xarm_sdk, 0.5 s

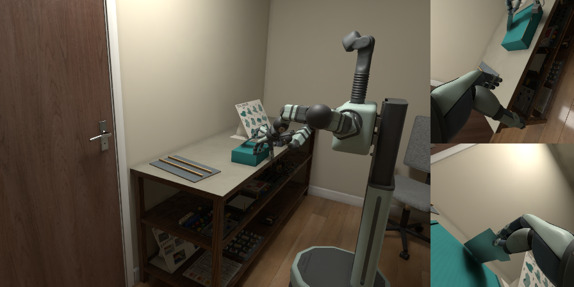R 606 -103 932, 83 -1 -56, 56 0 83, 0, tips 13 33 104, 17 43 106, 3 42 104, -10 40 102. L 408 253 946, -1 0 -100, -90 43 1, 81, tips 12 11 103, 18 -89 104, 3 -89 105, -11 -90 102. Base. Camera -22 1562 1413, 45 -84 -29, -88 -48 2
right.set_servo_cartesian([606.3, -102.9, 931.7, 124.2, 0.2, 89.3])
right.set_gripper_position(0)
right.move_thumb(13.1, 33.5, 104.1)
right.move_index(17.5, 42.6, 105.5)
right.move_middle(3.2, 41.9, 103.9)
right.move_ring(-9.9, 39.9, 102.2)
left.set_servo_cartesian([407.9, 252.8, 946.1, 179.4, -0.4, -115.3])
left.set_gripper_position(850)
left.move_thumb(12.5, 10.8, 102.9)
left.move_index(17.6, -88.9, 104.3)
left.move_middle(2.9, -89.3, 105.4)
left.move_ring(-10.8, -89.7, 102.5)
base.move(0.0, 0.0, 0.0)

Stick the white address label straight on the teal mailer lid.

right.set_servo_cartesian([583.2, -103.4, 894.6, 127.9, 0.4, 89.3])
right.move_thumb(13.2, 41.7, 101.6)
right.move_index(16.8, 36.1, 102.6)
right.move_middle(3.7, 39.3, 102.9)
right.move_ring(-9.8, 39.1, 101.9)
left.set_servo_cartesian([407.4, 252.5, 946.5, 179.4, -0.4, -115.3])
left.move_thumb(12.5, 10.9, 102.9)
left.move_index(17.5, -88.2, 104.3)
left.move_middle(3.0, -89.5, 105.4)
left.move_ring(-10.7, -89.7, 102.5)
base.move(0.1, 0.0, 0.0)
